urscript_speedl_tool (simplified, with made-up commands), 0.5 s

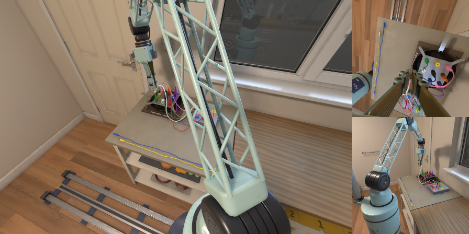R -141 523 802, 15 96 -22, 23 18 96, 10. Base. Camera 1560, 0 71 71, 100 0 0

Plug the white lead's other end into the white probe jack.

speedl(in_tool([-0.005, 0.104, 0.082, -0.18, -0.64, 0.32]), a=5)
rq_move(255)
set_base([0.000, 0.000, 0.000])
